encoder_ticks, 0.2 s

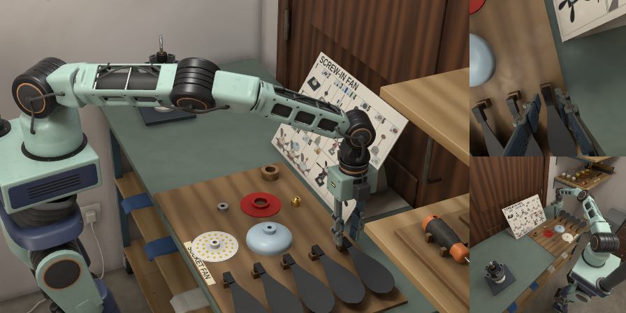R joints 51 76 36 45 -38 68 -109, 561 -426 63, 0 0 -100, 99 -10 0, 31. Torso joints 435. Base. Camera -299 -1432 1122, 41 73 -54, 87 -49 -1
2634,2911,2458,2559,1613,2819,810,31,435,0,0,2048

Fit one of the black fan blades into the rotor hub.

2639,2921,2474,2559,1593,2816,816,31,434,0,0,2048
